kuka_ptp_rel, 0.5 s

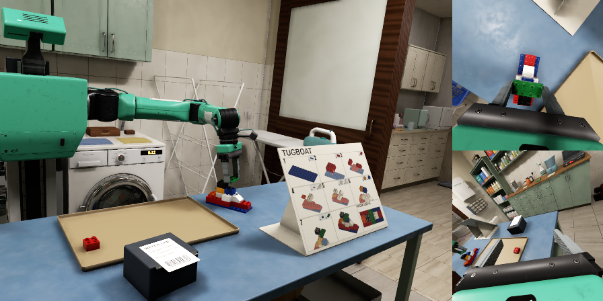R joints 41 65 -38 136 36 -44 -116, 569 -208 227, 83 48 -27, 39 -86 -33, 110. L joints 82 77 -79 98 -99 86 46, 569 537 109, 17 8 -98, 43 -90 0, 63. Torso joints 587. Base. Camera 1438 -189 431, -77 61 -20, 61 79 8

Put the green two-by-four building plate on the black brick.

L: PTP_REL {A1 -1.27, A2 -0.03, A3 -0.49, A4 0.16, A5 -1.06, A6 -1.69, A7 0.89}
L: GRIP(53.0)
